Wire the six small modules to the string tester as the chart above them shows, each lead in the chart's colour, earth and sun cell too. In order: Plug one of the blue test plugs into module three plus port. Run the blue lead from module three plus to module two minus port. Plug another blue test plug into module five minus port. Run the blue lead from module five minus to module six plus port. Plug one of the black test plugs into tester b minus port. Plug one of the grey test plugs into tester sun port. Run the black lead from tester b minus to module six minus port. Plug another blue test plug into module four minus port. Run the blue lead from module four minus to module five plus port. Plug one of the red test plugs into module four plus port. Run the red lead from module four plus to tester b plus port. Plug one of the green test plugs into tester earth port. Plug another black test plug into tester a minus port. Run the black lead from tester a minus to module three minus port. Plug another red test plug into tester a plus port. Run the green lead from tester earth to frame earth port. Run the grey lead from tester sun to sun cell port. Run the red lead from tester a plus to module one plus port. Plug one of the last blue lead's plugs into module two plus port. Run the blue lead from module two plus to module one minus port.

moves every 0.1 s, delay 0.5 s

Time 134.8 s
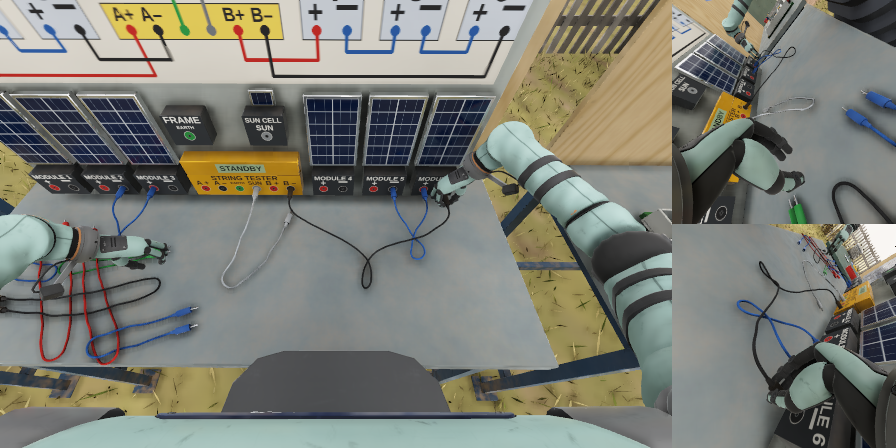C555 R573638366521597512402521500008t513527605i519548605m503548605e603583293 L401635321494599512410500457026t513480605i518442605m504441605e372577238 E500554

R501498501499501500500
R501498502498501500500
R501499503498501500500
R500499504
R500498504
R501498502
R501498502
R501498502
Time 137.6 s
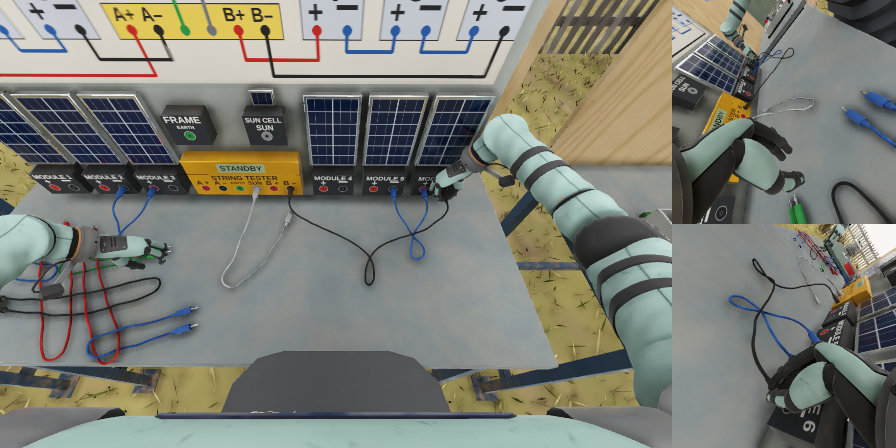C555 R573638371521597509402521501009t513527605i519548605m504548605e598581299 L401635321494599512410500457026t513480605i518442605m504441605e372577238 E500554

R501499496501499500500i501502499m500502499
R501499489502499500500t500498499i500502499m500503499
R502498490t500497500i500505500m500505500
R502498495501500501500t499498500i499504500
Rm499502500
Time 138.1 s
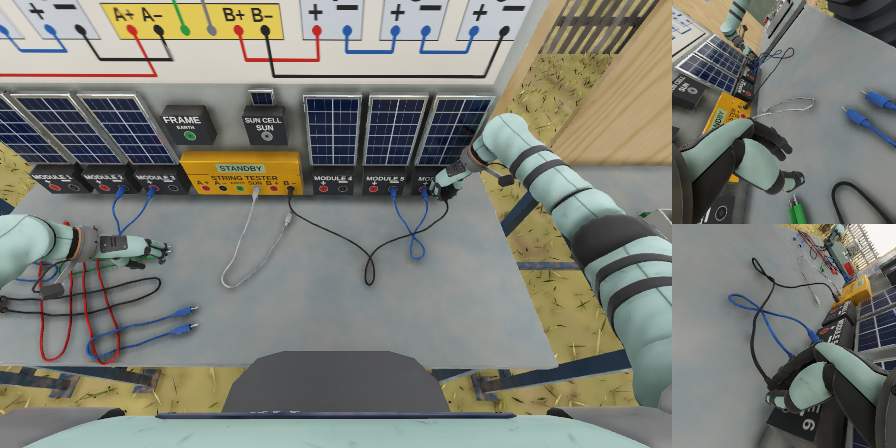C555 R573638372521597509402521501012t514526605i518550606m504550606e597581299 L401635321494599512410500457026t513480605i518442605m504441605e372578238 E500554

Rt499500500
Rt500505499i499497500m499496499
Rt500507500i499496501m500495500
R500498499t500506500i500496500m500495500
Rt500505500i500494500m500495500
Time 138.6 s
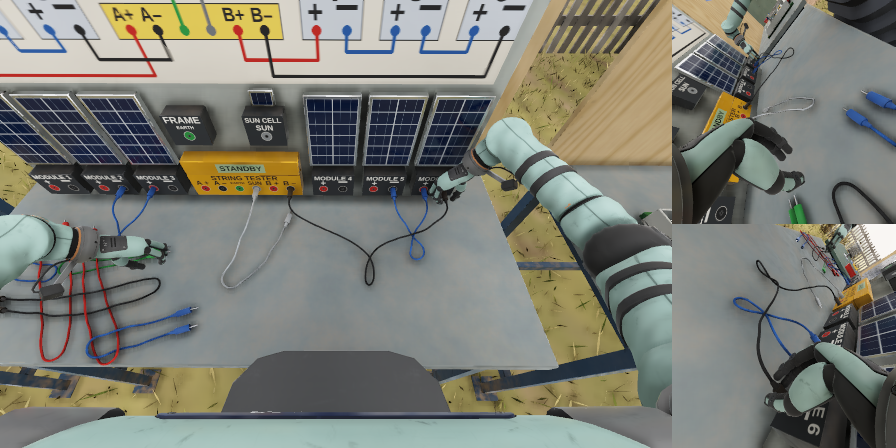C555 R573638369521597512402521500019t513523605i519554605m504555606e601583296 L401635321494599512410500457026t513480605i518442605m504441605e372577238 E500554

Rt500500499i500493500m500500499
hold
Rt501509498i500495498m500496499
Rt502524491i499488493m501491497
Rt503526490i499486493m501491497
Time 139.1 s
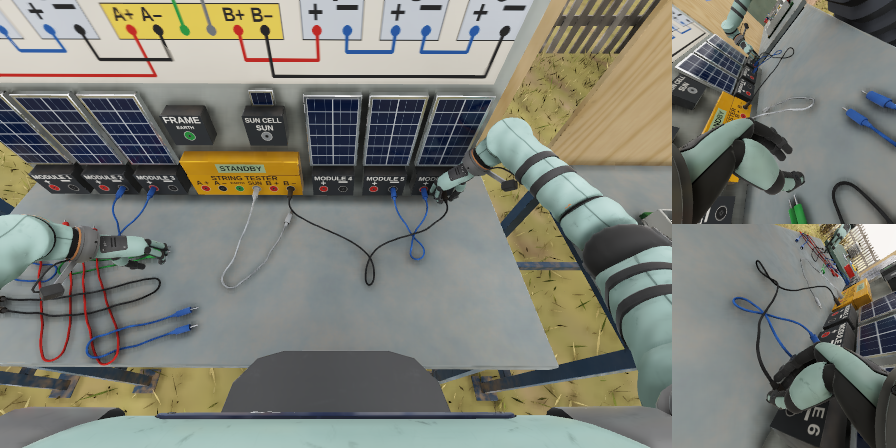C555 R573638369520597512402520500012t513527605i518552606m503552606e601583296 L401635321494599512410500457026t513480605i518442605m504441605e372577237 E500554

R501498501t503527488i499484492m501490496
R502498504t503528487i499483492
R502499506t503529485i499481491m500489495
R503499508t504532482i501479489m500487494
R503499510t503533480i501477487m500487493
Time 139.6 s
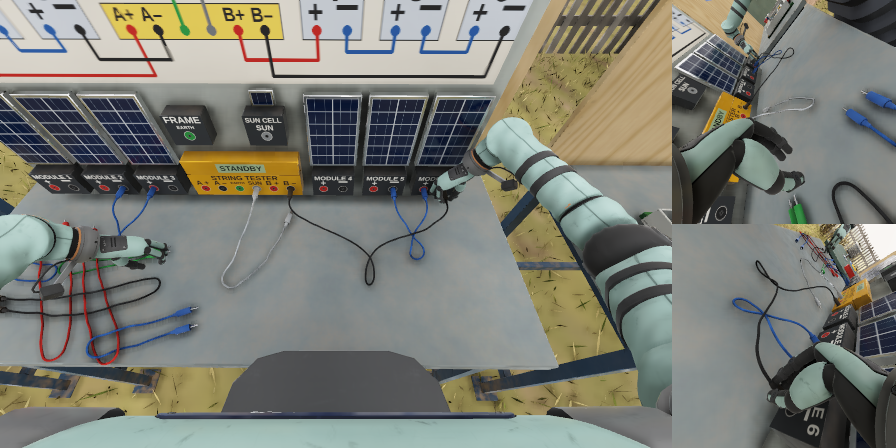C555 R573638369520597512402520500007t513529605i518547605m503550605e601582296 L401635321494599512410500457026t513480605i518442605m504441605e372577238 E500554

R504499510t503533479i500476486m500486492
R505499510m500486493
R506499512t500530482i498477487
R506500512t499526486i498479489m500487494
R506500511501501499500
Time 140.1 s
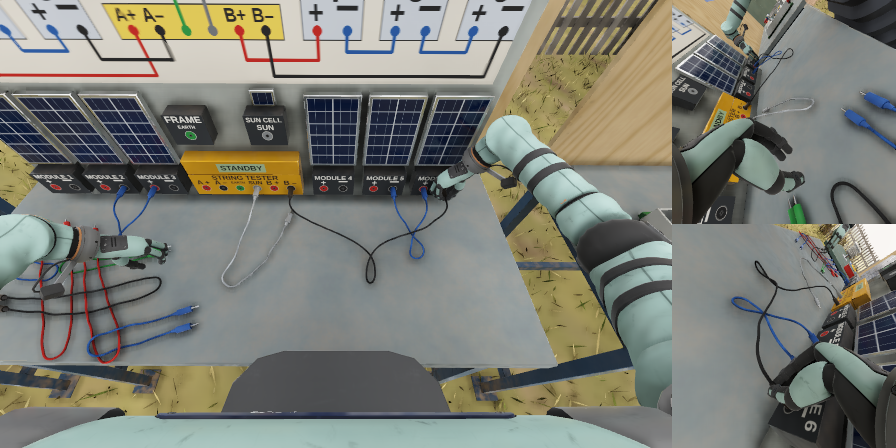C555 R574637371520597512402520500003t516533603i516547605m504550606e599582299 L401635322494599512410500457026t513480605i518442605m504441605e372578239 E500554

R504501511t499526484i497477488m500485493
R502501510t499527484i497476488
R501502505t499528483i497475487
R500502500t499529482m500484493
R500502500t499530481i497474486m500484492
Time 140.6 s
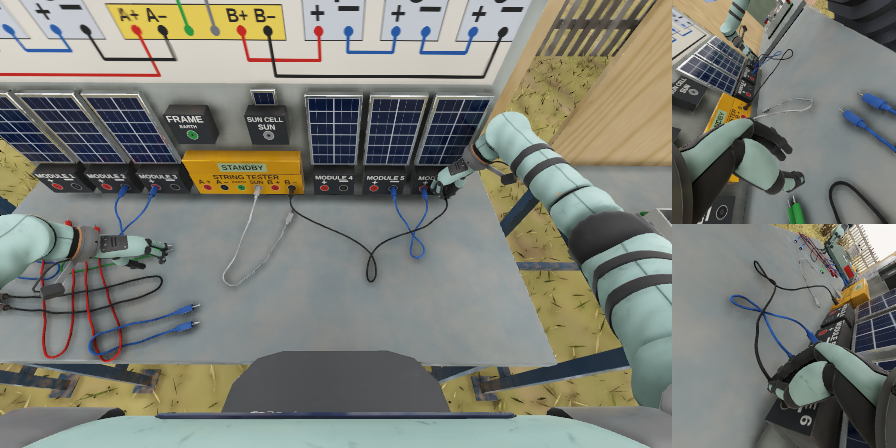C554 R575637374520597511402520499001t519536602i519548605m504551606e597581303 L401635322494599512410500457026t513480605i518442605m504441605e373578240 E500554

Rt500531480m499484492
R501501501t499529482i498477488m497486493
Rt499525486i498480490m498488494
Rt499523488i498482492m501489495 L501498500500501500500
R501499501500500500500t498515493i499489495m501494497 L502498500500506500500
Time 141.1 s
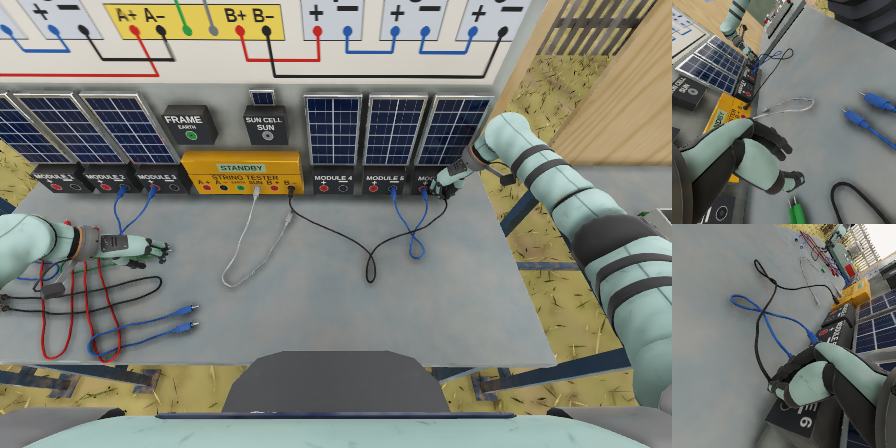C555 R574637372521597512402521500001t518536603i518548605m505551606e598581300 L401635322494599512410500457026t513480605i518442605m504441605e372578239 E500554

R500498500t496499499i499502499m499502499 L502498500500513500500
R500497500t495487501i500511500m499508500 L503499497501519500500
R500496500500500500500t495485501i500513500m500509500 L505499492501524500500
R499492497t494485501i500511500m500507500 L506500488500526499500
R499488492t498493500i500504500 L507501486500527499500
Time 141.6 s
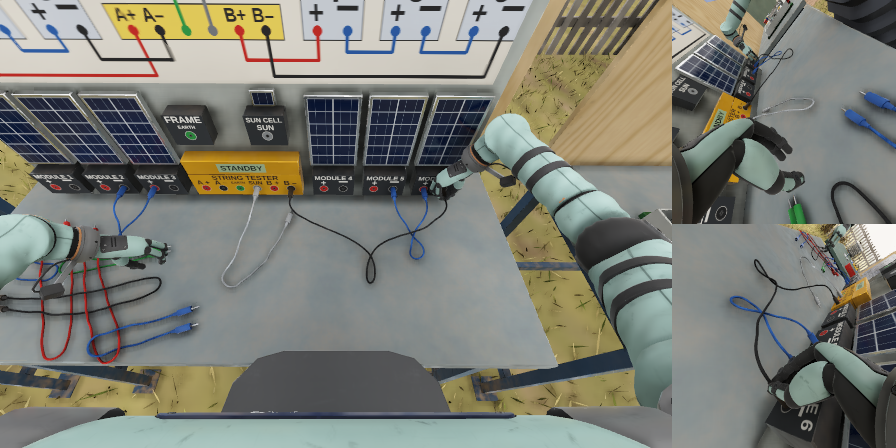C555 R574637372521597512402521500001t518535603i518546605m504550606e599582299 L401635321494599512409500458026t513480605i518442605m504441605e372578239 E500554

R501482479500503502500t499499500m500501500 L510502484501527499500
R506478465501506503500t500501500 L511502482500526499500
R514483456501508504500 L512502481500526499500
R522491453500509505500 L512503482500526499500
R527498454500508505500 L511505482500526500500
